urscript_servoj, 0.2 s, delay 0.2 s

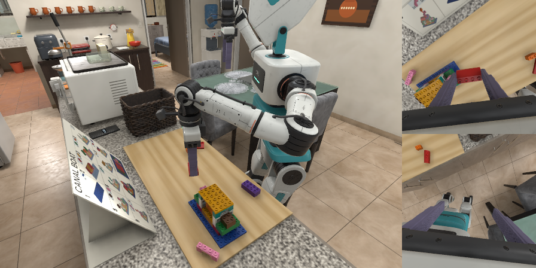R joints 150 36 -99 110 -36 100 -106, 275 -131 333, 0 0 -100, 0 -100 0, 128. L joints 91 69 -75 95 92 -105 33, 448 413 129, 0 0 -100, 11 -99 1, 62. Torso joints 396. Base. Camera 416 982 601, 0 -85 -52, -100 2 -3
servoj([2.6196, 0.6370, -1.7316, 1.9124, -0.6216, 1.7404, -1.8506]) # right
rq_move(0) # right
servoj([1.5818, 1.2053, -1.3088, 1.6590, 1.6018, -1.8358, 0.5679]) # left
rq_move(131) # left
set_torso([0.396])
set_base([0.000, 0.000, 0.0000])

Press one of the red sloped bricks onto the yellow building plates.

servoj([2.6196, 0.6362, -1.7319, 1.9122, -0.6224, 1.7407, -1.8507]) # right
servoj([1.5756, 1.4073, -1.2630, 1.5876, 1.5750, -1.8853, 0.5862]) # left
rq_move(150) # left
set_base([0.000, 0.000, -0.0001])
